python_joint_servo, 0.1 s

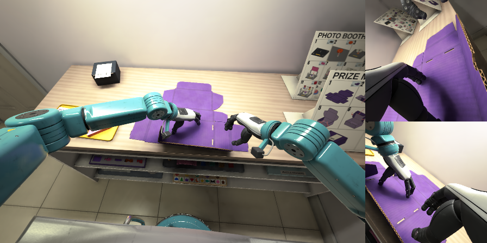R joints 21 43 -31 131 32 -66 38, 435 -144 107, 6 26 -96, 95 30 14, 41, tips 15 19 125, 22 75 126, 4 75 125. L joints 65 26 -83 88 53 -42 4, 515 19 15, 8 0 -100, -49 87 -4, 96, tips 15 13 122, 21 -106 124, 4 -106 125. Torso joints 279. Base. Head 5 54. Camera 151 6 564, 58 5 -81, 8 -100 0
right.servo_j([0.367, 0.754, -0.540, 2.289, 0.556, -1.156, 0.667])
right.gripper.move(0.041)
right.move_thumb(0.015, 0.019, 0.125)
right.move_index(0.022, 0.075, 0.126)
right.move_middle(0.004, 0.075, 0.125)
left.servo_j([1.138, 0.456, -1.453, 1.535, 0.931, -0.727, 0.076])
left.gripper.move(0.096)
left.move_thumb(0.015, 0.013, 0.122)
left.move_index(0.021, -0.106, 0.124)
left.move_middle(0.004, -0.106, 0.125)
torso.move(0.279)
base.move(0.000, 0.000, 0.000)
head.move(0.079, 0.948)

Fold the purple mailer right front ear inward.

right.servo_j([0.244, 0.768, -0.467, 2.331, 0.522, -1.100, 0.773])
right.gripper.move(0.042)
right.move_index(0.021, 0.074, 0.125)
right.move_middle(0.004, 0.074, 0.126)
left.servo_j([1.123, 0.455, -1.458, 1.518, 0.927, -0.706, 0.065])
left.move_thumb(0.015, 0.011, 0.123)
head.move(0.078, 0.949)
